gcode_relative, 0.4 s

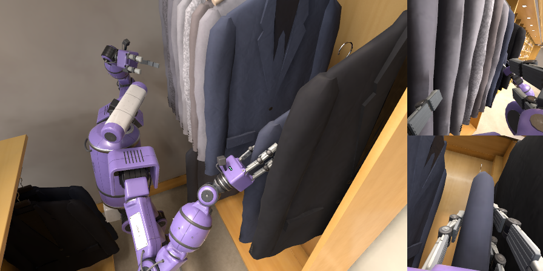R 448 -468 1548, 85 -1 52, -1 -100 1, 45. L 223 188 1592, 65 -76 -7, -67 -61 42, 128. Camera 67 -913 2100, 26 70 -66, 93 -38 -4

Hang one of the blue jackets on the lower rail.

T1 G91 G1 X-0.9 Y-3.1 Z-93.4 A-0.1 B0.2 C0.2 S36.4
T2 G91 G1 X0.0 Y-0.1 Z0.0
